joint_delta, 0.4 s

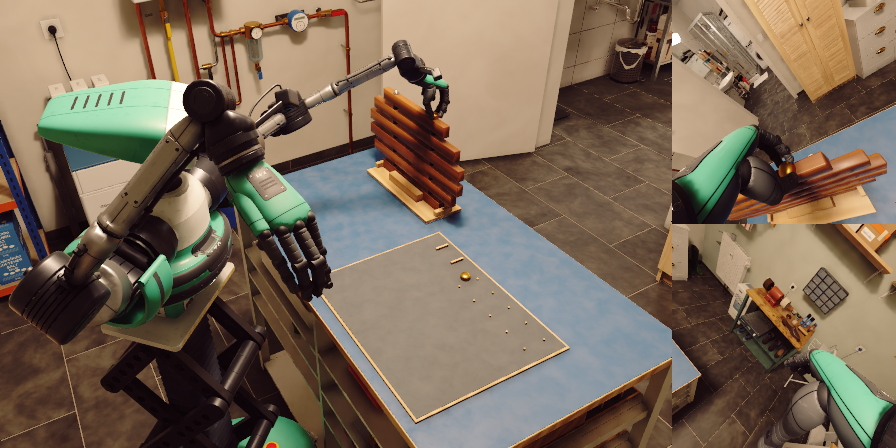R joints 151 50 -96 80 -92 113 -130, 431 -321 594, 0 0 -100, 88 -48 0, 96, tips 15 -12 123, 21 106 124, 4 106 125, -13 107 122, -28 104 102. L joints 67 81 -35 70 53 -84 34, 445 702 316, 1 1 -100, -57 -82 -2, 13, tips 20 -33 123, 25 -61 125, 5 -63 124, -10 -43 56, -22 -42 51. Torso joints 311. Base. Camera 692 -888 1096, -27 77 -58, 95 30 -5

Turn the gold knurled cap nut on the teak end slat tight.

R500499500500500500500500 L490510507489551528423487t491473488i496513495m501514494r500500500l500500500 B500500500
